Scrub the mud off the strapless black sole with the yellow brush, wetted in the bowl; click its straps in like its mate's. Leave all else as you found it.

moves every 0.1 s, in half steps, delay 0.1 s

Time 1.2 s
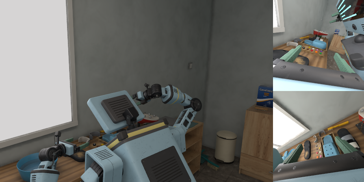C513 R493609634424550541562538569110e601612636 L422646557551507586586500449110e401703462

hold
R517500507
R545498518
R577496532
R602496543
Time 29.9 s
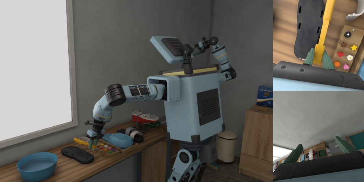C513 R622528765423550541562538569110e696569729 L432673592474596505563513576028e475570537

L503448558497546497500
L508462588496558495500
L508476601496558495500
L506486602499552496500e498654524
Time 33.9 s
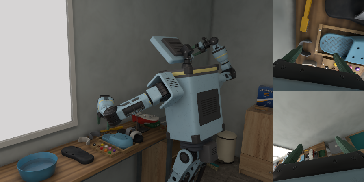C513 R622528765423550541561538569110e696569729 L438662653490599501571508430105e466612578

L414514424465480516500
L405528459466482518500
L407534488470486517500
L429528508477490514500
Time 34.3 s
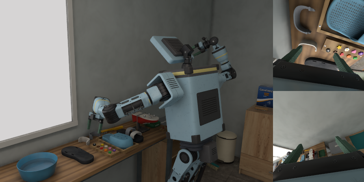C513 R622528765423550541562538569110e696569729 L420667640480595475580501439105e465611587

L451518513482492510500
L478508510490496508500
hold
L499502503
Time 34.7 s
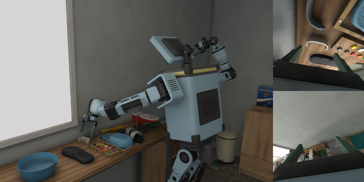C513 R622528765423550541562538569110e696569729 L411670641475590464583500444105e465611597

hold
hold
hold
hold
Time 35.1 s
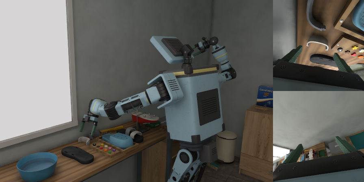C513 R622528765423550541562538569110e696569729 L411670641475590464582500443105e465611597

hold
L502500499
hold
hold
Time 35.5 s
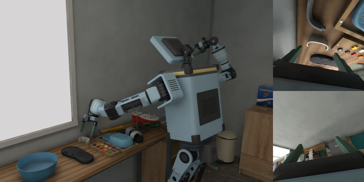C513 R622528765423550541562538569110e696569729 L411670641475590464582500443105e465611597

L500504500
L495524498
L489546493499500498500
L488554491
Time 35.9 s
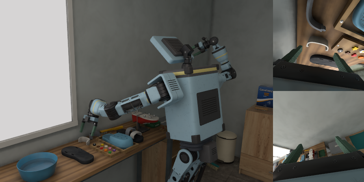C513 R622528765423550541562538569110e696569729 L410673641475590464582500443105e466612598

L492550494
L495544498
L497538499
L500522500
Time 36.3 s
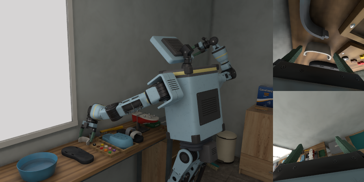C513 R622528765423550541562538569110e696569729 L408683640476590464582499443105e468615601

hold
hold
hold
L500500500500500500463
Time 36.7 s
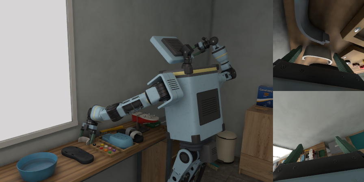C513 R622528765423550541562538569110e696569729 L408686640476590464582499443105e468616602

hold
hold
L500500500
L500496500
